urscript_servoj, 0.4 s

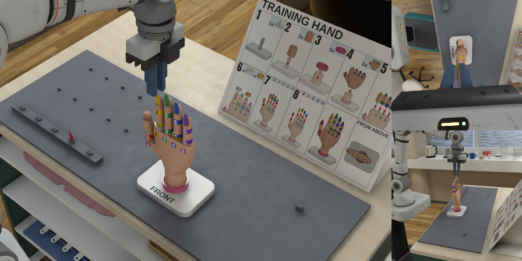R joints -13 8 99 0 77 89, 494 96 1156, -6 -2 -100, 97 24 -6, 13. Torso joints 486. Camera -10 -684 1906, 44 58 -68, 79 -61 0
servoj([-0.2212, 0.1371, 1.7208, -0.0040, 1.3459, 1.5543])
rq_move(226)
set_torso([0.486])

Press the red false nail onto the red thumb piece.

servoj([-0.3270, 0.1255, 1.7940, 0.0003, 1.2738, 1.6593])
